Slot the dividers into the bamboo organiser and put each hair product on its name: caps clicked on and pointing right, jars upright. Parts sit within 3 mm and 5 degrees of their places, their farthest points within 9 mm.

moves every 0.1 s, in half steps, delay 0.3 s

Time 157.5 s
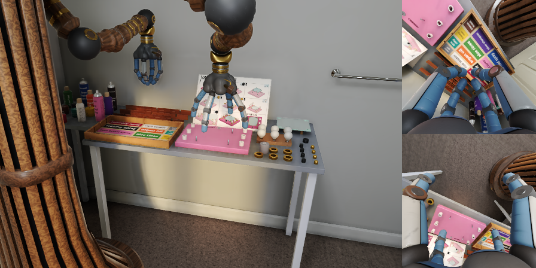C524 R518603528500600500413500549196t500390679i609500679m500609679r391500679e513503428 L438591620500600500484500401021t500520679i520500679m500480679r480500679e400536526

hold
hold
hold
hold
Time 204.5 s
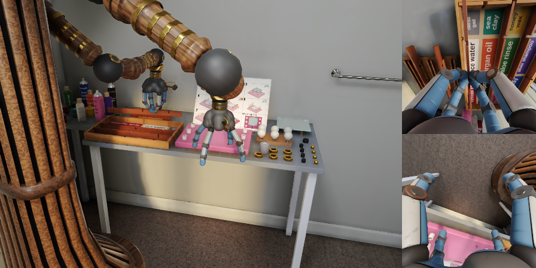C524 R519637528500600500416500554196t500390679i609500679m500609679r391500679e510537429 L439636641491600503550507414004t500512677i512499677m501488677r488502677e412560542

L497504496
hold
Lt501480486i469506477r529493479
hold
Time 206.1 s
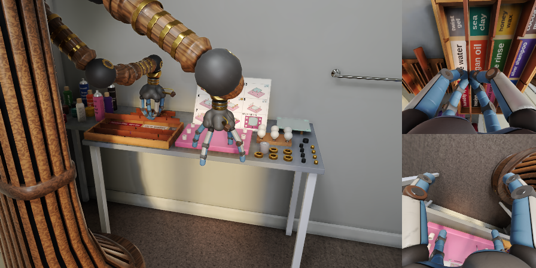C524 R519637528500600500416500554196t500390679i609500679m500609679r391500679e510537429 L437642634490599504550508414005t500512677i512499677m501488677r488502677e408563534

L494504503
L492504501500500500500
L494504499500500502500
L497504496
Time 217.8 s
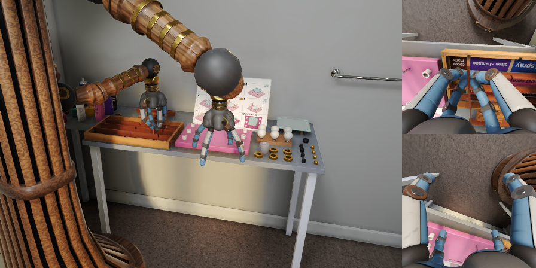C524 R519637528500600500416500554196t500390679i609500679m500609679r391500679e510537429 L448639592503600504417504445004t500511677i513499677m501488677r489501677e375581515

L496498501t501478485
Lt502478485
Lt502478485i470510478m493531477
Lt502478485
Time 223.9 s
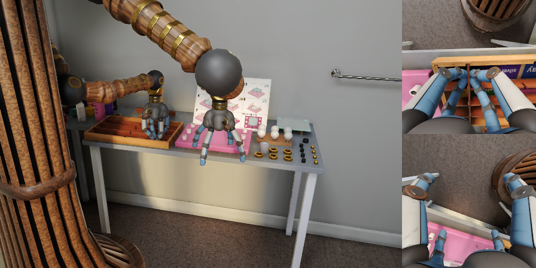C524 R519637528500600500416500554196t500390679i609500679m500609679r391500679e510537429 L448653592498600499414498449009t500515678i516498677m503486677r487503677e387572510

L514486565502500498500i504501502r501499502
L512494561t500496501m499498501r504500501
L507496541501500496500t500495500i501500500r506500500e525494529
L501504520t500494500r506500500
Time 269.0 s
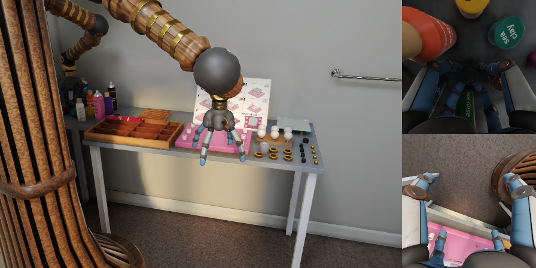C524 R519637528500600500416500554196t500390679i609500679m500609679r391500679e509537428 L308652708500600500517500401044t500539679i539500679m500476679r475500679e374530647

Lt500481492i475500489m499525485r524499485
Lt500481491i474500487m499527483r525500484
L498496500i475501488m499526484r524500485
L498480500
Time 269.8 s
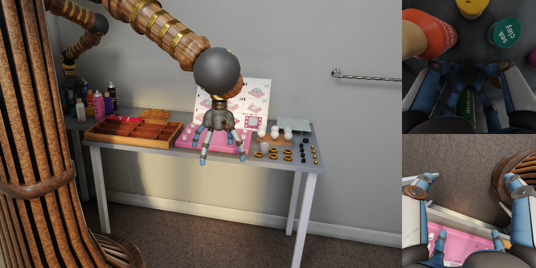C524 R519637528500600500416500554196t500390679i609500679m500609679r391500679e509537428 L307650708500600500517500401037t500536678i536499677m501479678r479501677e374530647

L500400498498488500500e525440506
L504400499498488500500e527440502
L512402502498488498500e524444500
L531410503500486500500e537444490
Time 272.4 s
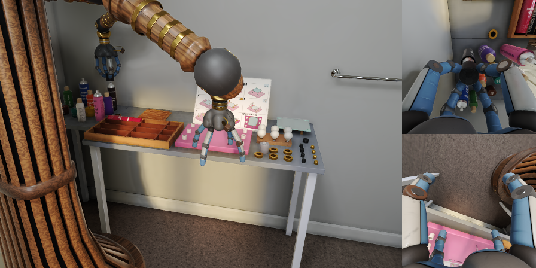C524 R519637528500600500416500555196t500390679i609500679m500609679r391500679e509537428 L362606714500600500554500416037t500536678i536499677m500479678r479501677e410500629

L498532500e494520501
L498526498502500500500e496516501
L498518498e496510503
L496518499
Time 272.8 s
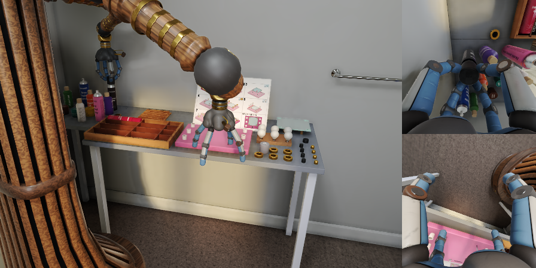C524 R519637528500600500416500554196t500390679i609500679m500609679r391500679e509536428 L362612714500600500554500416038t500536678i536499678m500479678r479500678e409503630

L496520499
L498522498
L498530498
L498530500i475501489m500526485r525500485
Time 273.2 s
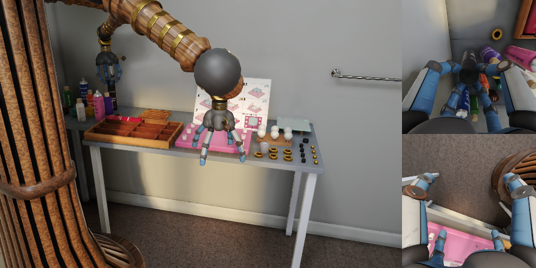C524 R519637528500600500416500554196t500390679i609500679m500609679r391500679e509537428 L362616714500600500554500416038t500536678i536499677m500479678r479500678e408505630

hold
hold
L500512498
L500498498t500487494i481501492m500520489r519500489
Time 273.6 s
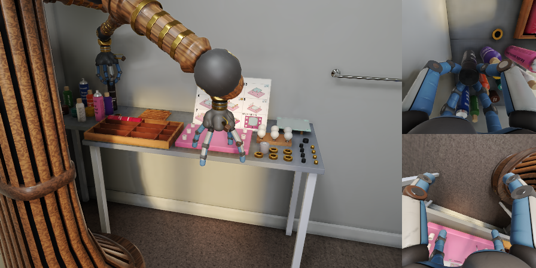C524 R519637527500600500416500554196t500390679i609500679m500609679r391500679e510537429 L362617714501600501554500416038t500536677i536499677m500479678r479500677e407507631

L500496498t500495499i493500498m500507497r507500497
Lt500501500i500500499m500500499r499500500
Lt500501500i501500500m500499500
Lt500501499i501500499m500499499r499500499
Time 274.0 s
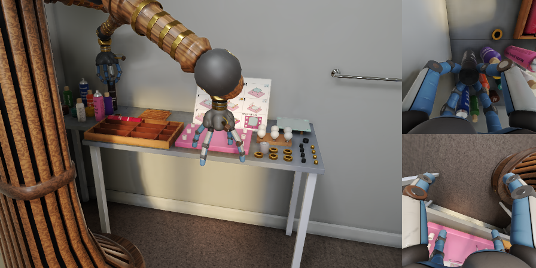C524 R519638528500600500416500554196t500390679i609500679m500609679r391500679e510537429 L362616714501600500553500415038t500537678i536499677m500479678r479500678e408506630

Lt500502499i501500499m500498499r498500499
L496498501t500505500i505500500m500493500r493500500
Lt500506501i507501501m500487501r487500501
Lt500504501i505501501m500485501r485499501
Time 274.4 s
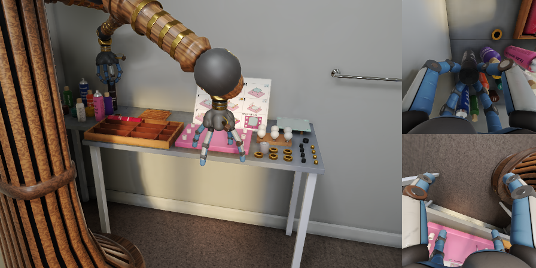C524 R519637528500600500416500555196t500390679i609500679m500609679r391500679e509537428 L362616714500600500553500416043t500539678i539499678m500476678r476501678e409506630

Lt500500501i501501501
L498500498t500498501i498501501
L500500498t500497500i496500500
L502500498t500497500i497500500
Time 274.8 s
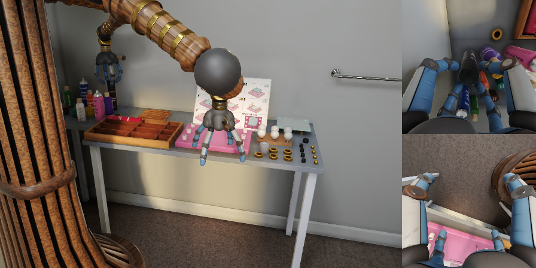C524 R519637528500600500416500554196t500390679i609500679m500609679r391500679e509537428 L362616714500600500554500416062t500545678i544499678m500463679r463500678e409506630

L504498499
L504498499t500499500
L504498497e500498500
L504500497e500498500
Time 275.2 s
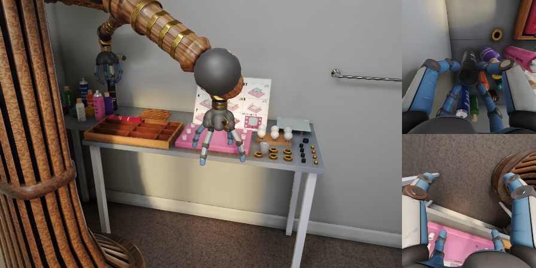C524 R519637528500600500416500554196t500390679i609500679m500609679r391500679e509537428 L363616714500600500554500416062t500541679i541500678m500460679r460500678e409506629

L504500497
L504500497
hold
hold
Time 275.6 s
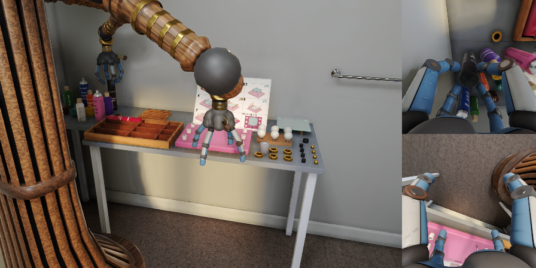C524 R519637528500600500416500554196t500390679i609500679m500609679r391500679e509537428 L364616714500600500554500416062t500541679i541500679m500459679r460500678e409505629

Lt500497500i498500500m500502500r502500500
Lt500495500i496500500m500505500r504500500
Lt500495500i496500500
Lt500495500i496500500m500505500r504500500
Lt500495500i496500500m500505500r504500500
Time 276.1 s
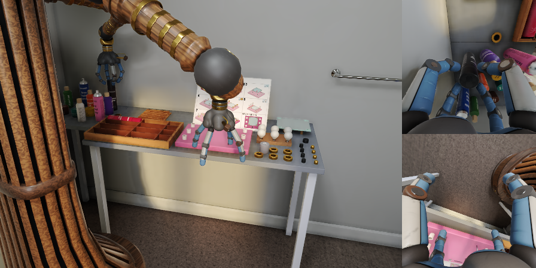C524 R519637528500600500416500554196t500390679i609500679m500609679r391500679e509537428 L365616714500600500554500416061t500540679i541500679m500460679r460500678e410505628

Lt500495500i496500500m500505500r504500500
Lt500495500i496500500m500505500r504500500
Lt500495500i496500500m499500500r504500500
Lt500500499i496500500r499500500
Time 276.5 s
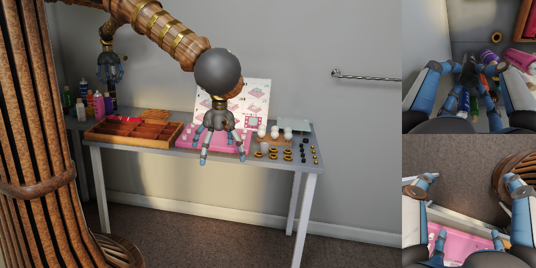C524 R519637528500600500416500554196t500390679i609500679m500609679r391500679e509537428 L365616714500600500554500416050t500534679i536500679m500465679r464500678e410505628

Lt500501499i496500500m500500499
Li495500500
Lt500496499i496500498m500506498r505501498
Lt500488495i486500493m500516493r516500493
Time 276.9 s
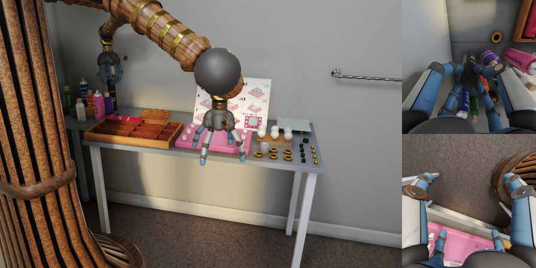C524 R519637528500600500416500554196t500390679i609500679m500609679r391500679e509537428 L365616714500600500554500416044t500530680i532500679m500467680r467499679e410505628

Lt500482492i477500487m500525488r526500488
Lt500481490i474500485m500527485r527500486
Li475500486m500527486
Lr526501487
hold
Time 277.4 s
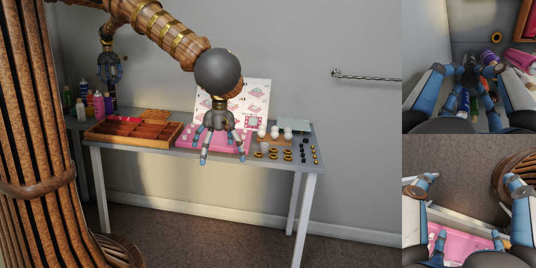C524 R519637528500600500416500554196t500390679i609500679m500609679r391500679e509537428 L365616714500600500554500416041t500529678i528500678m500469678r468499678e410505628

hold
hold
hold
hold
L496496499
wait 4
L498476498i476499487m501527486
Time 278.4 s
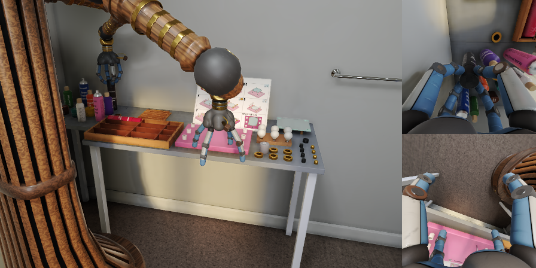C524 R519637528500600500416500554196t500390679i609500679m500609679r391500679e509537428 L365616714500600500554500416040t500529678i528500678m500469678r468499678e410505628

L498450498
L498422500e508454501
L498402498e512442496
L498390498e511440494
L501390496498502502500e511442492
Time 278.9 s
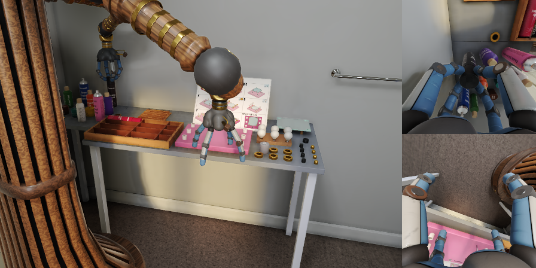C524 R519637528500600500416500554196t500390679i609500679m500609679r391500679e509537428 L365611714500600501554501416040t500529678i528500678m500469678r468499678e411503628

L512394488499508504500e521450477
L527404478499516508500e530458461
L541438465500524512500e540476445
L551478453500530514500e546504432
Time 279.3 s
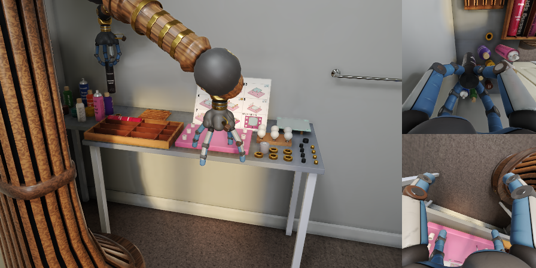C524 R519637528500600500416500555196t500390679i609500679m500609679r391500679e509537428 L365588713500600501553501415040t500529678i528500678m500469678r468499678e414489626

L555504453501534516500e547520424
L555522451499534516500e541532427
L555528451497534517500e535532430
L551528449497534517500i476498487r526502487
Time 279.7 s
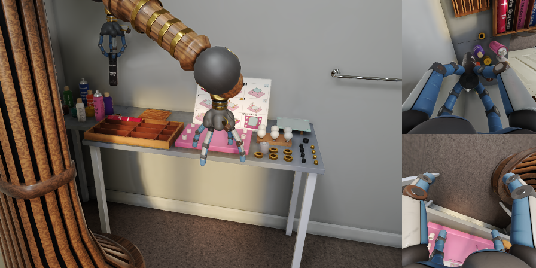C524 R519637528500600500416500555196t500390679i609500679m500609679r391500679e509536428 L375575705491600503534506406040t500529678i528500678m500469678r468499678e423483613

L549528450497534517500
L546528446495534517500
L542528443493532517500e519532430
L535528442493532517500e516528433
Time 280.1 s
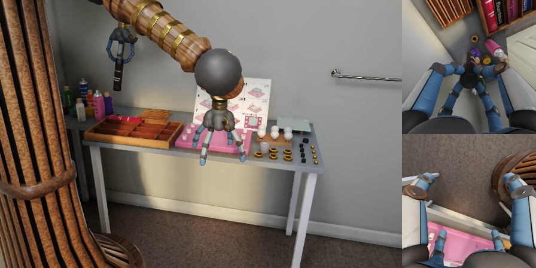C524 R519637528500600500416500554196t500390679i609500679m500609679r391500679e510537428 L386580696480598504511507401040t500529678i528500678m500469678r468499678e432489596

L531528442493532517500e513530429
L527530439491532518500
L524528435491532518500
L518528432489530518500
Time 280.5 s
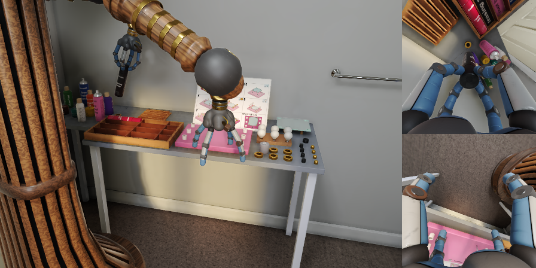C524 R519637528500600500416500554196t500390679i609500679m500609679r391500679e510537428 L396587683469595507485502401040t500529678i528500678m500469678r468499678e437497579

L513526431489530518500e501528429
L509528430489530518500e499524427
L505528428487530518500
L503528427485528519500i477497488m501527486
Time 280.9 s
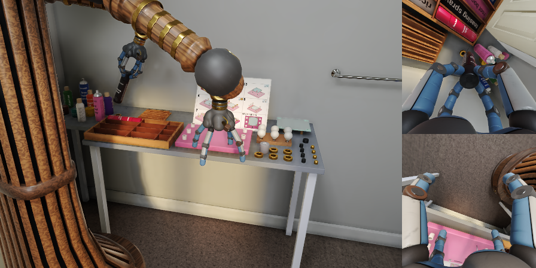C524 R519637528500600500416500554196t500390679i609500679m500609679r391500679e510537428 L401594668457590509459490409040t500529678i528500678m500469678r468499678e438504562

L500530425485528521500
L500528425485528521500e487524433
L499530427483526519500
L500530433484522517500
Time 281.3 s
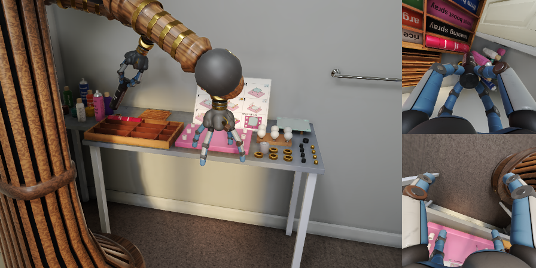C524 R519637528500600500416500554196t500390679i609500679m500609679r391500679e510537429 L403601652447584512442474423040t500529678i528500678m500469678r468499678e437510546

L500530451488516514500
L499528470491510509500
L498516486
hold
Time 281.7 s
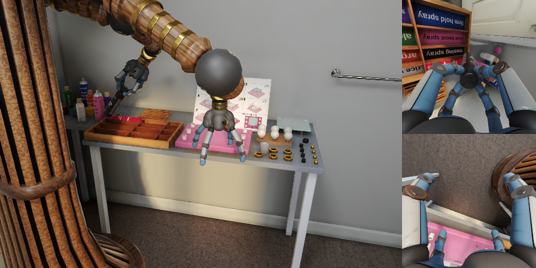C524 R519637528500600500416500554196t500390679i609500679m500609679r391500679e510537429 L403608637439578513433458439040t500529678i528500678m500469678r468499678e434515532

L498498500500500500500
hold
hold
hold
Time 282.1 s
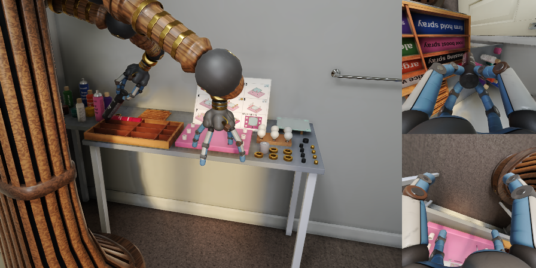C524 R519637528500600500416500554196t500390679i609500679m500609679r391500679e510537429 L403611634437577513432454442040t500529678i528500678m500469678r468499678e433518529

hold
L496510499502502502500
L496522499
L496526499502502500500
L496526499e496512503
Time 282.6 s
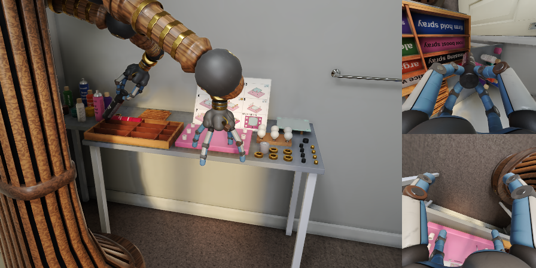C524 R519637528500600500416500554196t500390679i609500679m500609679r391500679e510537429 L403611634437577513432455442040t500529678i528500678m500469678r468499678e433518529

L498524498e497512507
L498522500t501486493i483498492m502521490r521502490e497514507
L498514498t500495498i494499498m501507497r507501497e496512503
Lt500501500i501500500m500499500r499500500e498504500
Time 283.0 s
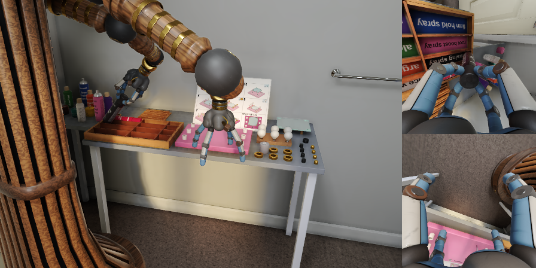C524 R519637528500600500416500554196t500390679i609500679m500609679r391500679e510537429 L403617634437577515431455443040t500529678i528500678m500469678r468499678e432521529

Lt500501500i501500500m500499500r499500500
Lt500502500i501500500m500499500r499500500
Lt500502499i502500499m500498499r498500499
Lt500505500i505500500m500496500r496500500
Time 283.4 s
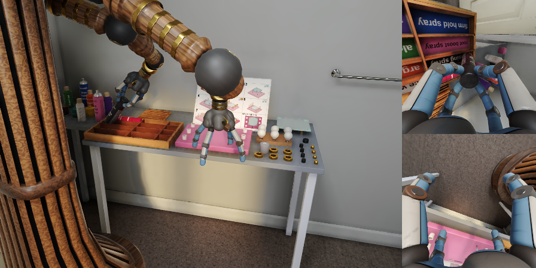C524 R519637528500600500416500554196t500390679i609500679m500609679r391500679e510537429 L403620634438577515431455443044t500530679i530500678m500467678r466499679e431523530

Lt500505500i506500500m500495500r496501500
Lm500497501r498501501
hold
L498500500t500501500
L508512499
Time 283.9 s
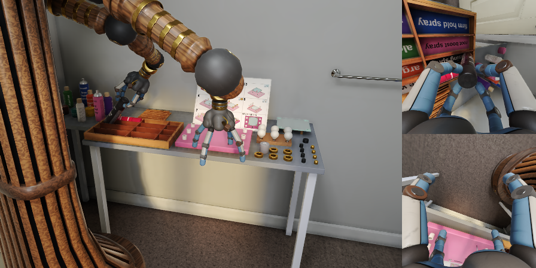C524 R519637528500600500416500554196t500390679i609500679m500609679r391500679e510537429 L403620634437576515431455443053t500535678i535500678m500463678r463499678e431523530

L519524495
L527532494
L529536493498498500500i500500501
L527540494
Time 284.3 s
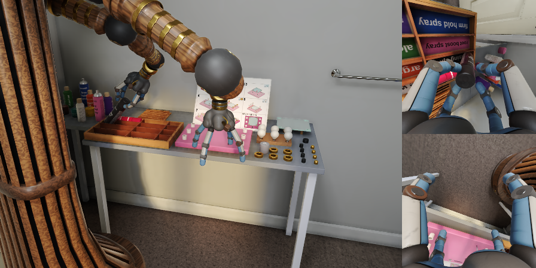C524 R519637528500600500416500554196t500390679i609500679m500609679r391500679e510537429 L404621634437576515431455443056t500537678i537500678m500461679r462500679e431524530

L526542496e497516521
L521544495
L519544493m499500499
L515540496
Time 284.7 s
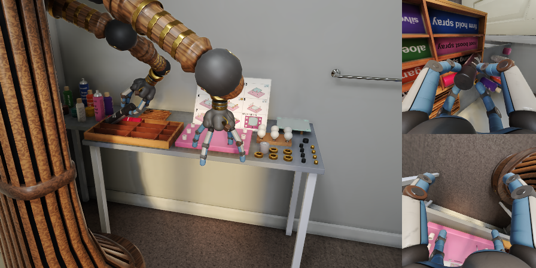C524 R519637528500600500416500554196t500390679i609500679m500609679r391500679e510537429 L411629632436576514432454442057t500537678i538500679m500461679r462500679e430529533

L512532496i499501499m499501499
L506518497i498501499
hold
hold
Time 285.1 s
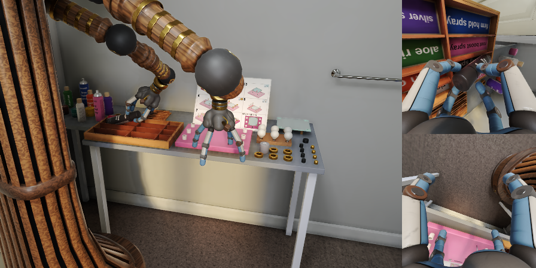C524 R519637528500600500416500554196t500390679i609500679m500609679r391500679e510537429 L415638631436576514433454442057t500537678i538500680m500461679r462500679e428534537

Lt500498500m500499500r503500499
Li495500498m500503499r505500498
Lt500493497i487500495m500512496r513500495
Lt500487494i478500490m500522491r520500491
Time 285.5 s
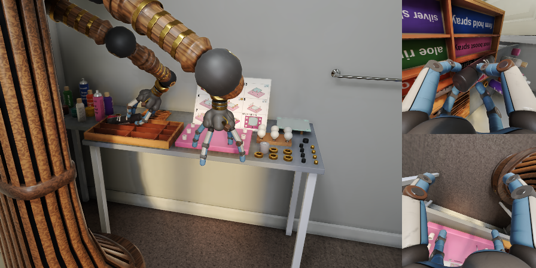C524 R519637528500600500416500554196t500390679i609500679m500609679r391500679e510537429 L417641631437576514432454442057t500537678i538500679m500461679r462500679e428535538

Lt500484492i474499487m501526488r524500488
Lt500488494
L496500501
L486500502t500490495i476497488
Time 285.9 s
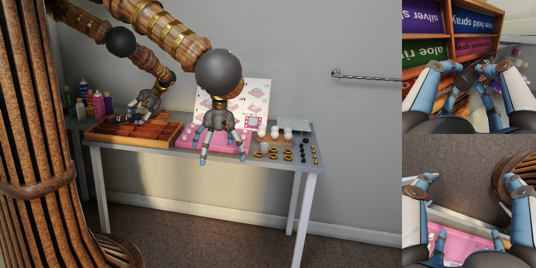C524 R519637528500600500416500554196t500390679i609500679m500609679r391500679e510537429 L417641631437576514432454442047t500531676i534502678m499465677r468501677e428535538

L476500504
L468500505e502496502
L466500505
L468500505
